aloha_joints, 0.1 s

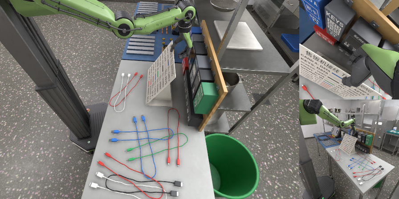R joints 54 4 49 -96 15, 644 -193 1114, -47 15 -87, 82 -27 -50, 39, tips 15 20 124, 21 74 125, 4 74 125, -12 74 122. Torso joints 930. Base. Camera 284 -851 1628, 19 58 -79, 96 -28 2
[0.949, 0.068, 0.850, -1.679, 0.262, 0.41, 0.015, 0.020, 0.124, 0.021, 0.074, 0.125, 0.004, 0.074, 0.125, -0.012, 0.074, 0.122, 0.930, 0.000, 0.000, 0.000]

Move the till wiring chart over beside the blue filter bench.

[0.904, 0.068, 0.845, -1.628, 0.265, 0.34, 0.015, 0.023, 0.124, 0.021, 0.072, 0.125, 0.004, 0.073, 0.125, -0.012, 0.071, 0.122, 0.930, 0.000, 0.000, 0.000]
